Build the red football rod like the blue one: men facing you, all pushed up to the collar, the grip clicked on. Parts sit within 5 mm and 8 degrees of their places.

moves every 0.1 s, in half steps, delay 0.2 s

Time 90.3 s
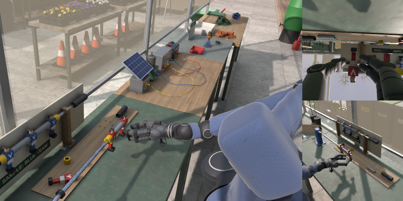C528 R495696531410529532467500406039t500469676i515529678m485531678e665612498

R501498536517488468500
R500498533518486466500i500499500
R498498532518486466500m500499500
R497500531517484468500
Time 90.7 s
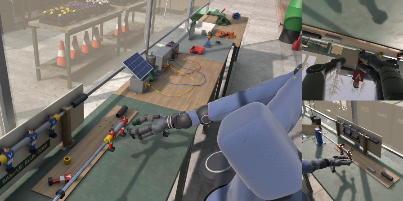C528 R496697538415545529477519404037t500469676i515529678m485529678e658595497

R494500532516482470500e447454515
R491502533514482469500e443458520
R487502534514482469500
R483502532514480469500
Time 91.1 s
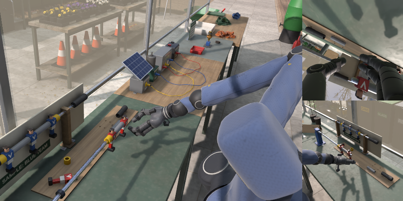C528 R496697545424560526495534406037t500470676i515528678m485529678e648581499

R480504528512478468500
R478504529511478470500
R475504530511478470500
R473504530509476471500
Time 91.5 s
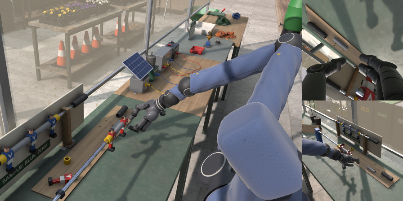C528 R493699553436574522518542411037t500470676i515528678m485529678e633572503

R473504530509476471500
R472506529508474473500
R470506528506474472500
R471504531504474471500
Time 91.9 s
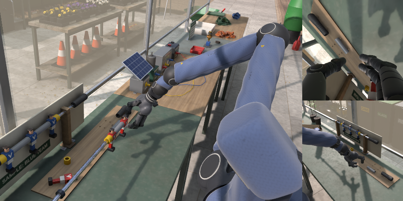C528 R488700558448584517540541418037t500470676i515528678m485529678e616566508

R471504531503472473500
R472504529503472473500
R472506529501472474500e403514529
R472506529501472474500e420540541
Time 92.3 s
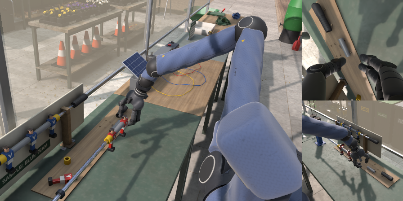C528 R481703566466593511566532432037t500470676i515528678m485529678e596563513

R471504531500472476500e428556546
R472504529498472475500e423560544
R473504530497472477500e416560539
R476506524497476479500e419556533
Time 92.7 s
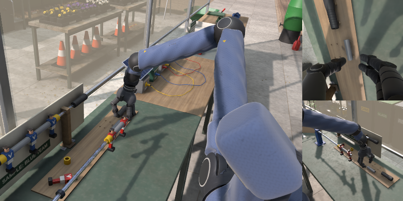C528 R476704571480598506582520446037t500470676i515528678m485528678e579568520

R480506520497480483500e425546525
R489508510499486488500e446534517
R497510503e466524511
R500508500
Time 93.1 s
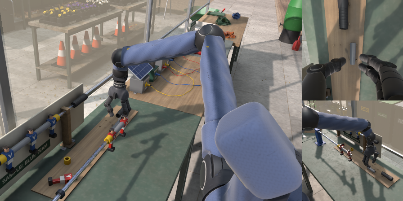C528 R470707578497600500593503464037t500470676i515528678m485528678e564578526

R503506499500500500500
hold
hold
hold
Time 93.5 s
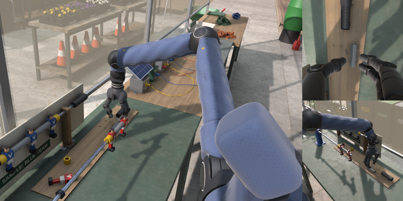C528 R470709579500600500594500466037t500470676i515528678m485528678e560580527

R502496496
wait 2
R503496497
R505496498
hold
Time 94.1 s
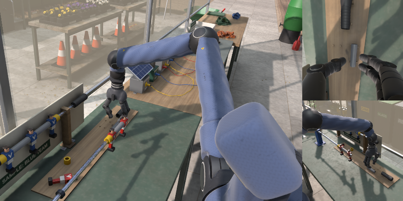C528 R469710579500600500594500466037t500470676i515528678m485528678e560580527

hold
hold
R503510497
R503526497t500504500i500496500m500495500
R503544497i500495500
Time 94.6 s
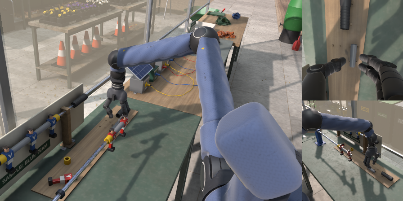C528 R470710579500600500594500466037t500470676i515528678m485528678e561580527

R503550497t500505500i500495500m500494500
R503540497t500504500i500495500m500494500
R503524497t500504500i500495500m500494500
Rt500504500i500495500m500494500
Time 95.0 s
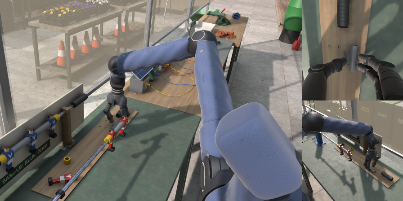C528 R470718579500600500594500466028t500474676i515524678m485524678e560585529

R501498498t500504500i500501500m500499499
Rt500503499i500498499m500496498
Rt500510496i500492497m500491496
Rt500516493i500485495m500484495
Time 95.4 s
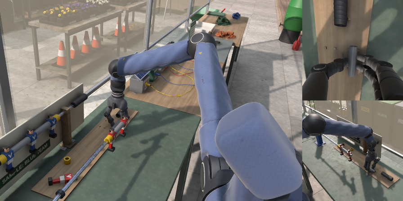C528 R471722579500600500594500466021t500477677i515521678m485520679e560587530

Rt500517492i500485494m500483494
Rt500517493i500485495
hold
hold
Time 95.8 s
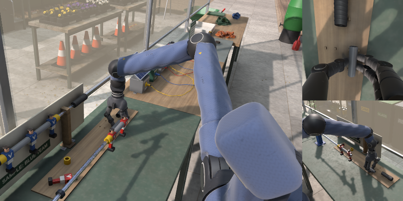C528 R471722579500600500594500466018t500479676i515520677m485519678e560587530

R503482497
R505464494
R516436483
R530420472
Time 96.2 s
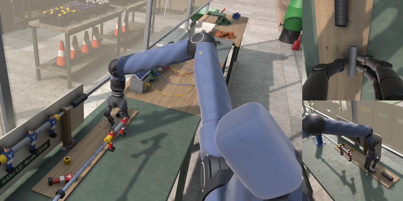C528 R471720579500600500594500466018t500479676i515519677m485519678e560586530

R546412457
R557416447
R561418442
R561420444501500498500
